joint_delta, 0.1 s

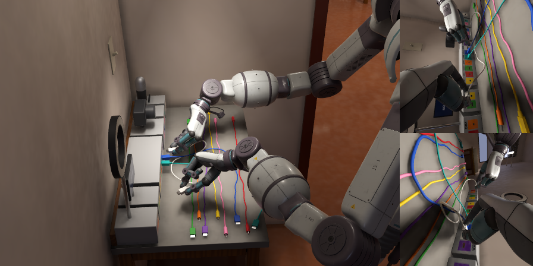R joints 32 24 -29 81 85 -52 -119, 741 -67 51, 69 32 -65, -31 94 13, 3, tips 17 41 153, 24 74 155, 9 56 79. L joints 35 44 -62 113 -17 -59 18, 639 171 82, 60 48 -64, -69 71 -11, 3, tips 18 -41 153, 24 -75 155, 9 -56 79. Torso joints 564. Base. Camera 327 1274 1084, 19 -80 -57, -98 -21 -4

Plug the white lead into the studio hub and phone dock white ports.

R505494499487501500493497t503510497i501490497m500500499 L500500500500500500500497t502493498i501507498m500500500 B500500500
